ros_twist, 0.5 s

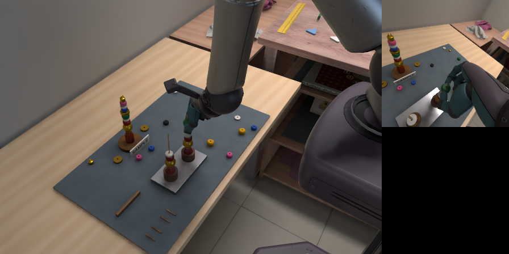R 468 58 908, 28 19 -94, 55 -83 -1, 8, tips 18 30 106, 18 62 108, 6 45 63, -10 43 56, -22 42 51. Base. Camera 60 566 1512, 45 -58 -68, -79 -61 -1

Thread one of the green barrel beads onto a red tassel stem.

twist: {linear: {x: 0.000, y: 0.001, z: -0.043}, angular: {x: 0.00, y: 0.00, z: 0.00}}
gripper: {position: 0.006}
thumb: {thumb_x: -0.001, thumb_y: -0.009, thumb_z: 0.005}
index: {index_x: -0.002, index_y: 0.013, index_z: 0.005}
middle: {middle_x: 0.000, middle_y: 0.000, middle_z: 0.000}
ring: {ring_x: 0.000, ring_y: 0.000, ring_z: 0.000}
little: {little_x: 0.000, little_y: 0.000, little_z: 0.000}
cmd_vel: {linear: {x: 0.000, y: 0.000}, angular: {z: 0.000}}
